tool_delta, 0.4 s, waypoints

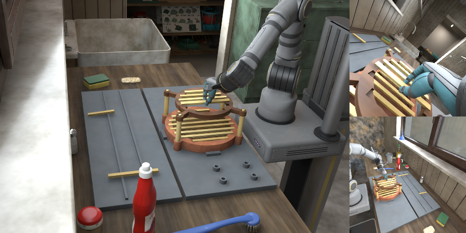R 146 623 1168, -19 97 16, -25 -20 95, 0, tips 14 29 105, 13 49 106, 5 35 55. Base. Camera 779, 3 51 86, 100 -6 0

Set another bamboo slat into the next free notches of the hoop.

R499501502515500502499t501506498i501495498m500500501 B500500500
